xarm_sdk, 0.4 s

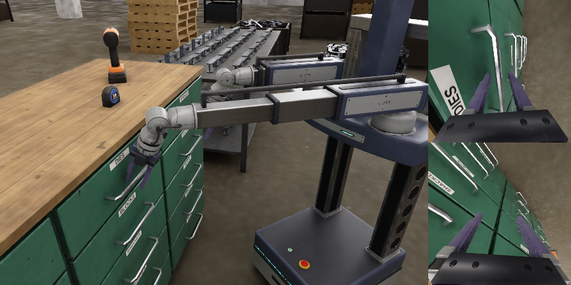R 536 -309 58, 39 -11 -91, 2 99 -11, 80. L 874 -103 57, 28 -28 -92, -65 65 -39, 40. Camera 1062 728 636, -43 -77 -48, -87 49 0
right.set_servo_cartesian([535.7, -308.9, 58.0, -173.0, 22.8, -178.4])
right.set_gripper_position(850)
left.set_servo_cartesian([873.9, -103.0, 56.8, -156.9, -0.1, -135.1])
left.set_gripper_position(426)

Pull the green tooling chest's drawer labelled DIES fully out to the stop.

right.set_servo_cartesian([535.7, -308.9, 57.8, -173.0, 22.8, -178.4])
left.set_servo_cartesian([874.3, -103.4, 56.7, -156.9, -0.1, -135.1])
left.set_gripper_position(1)
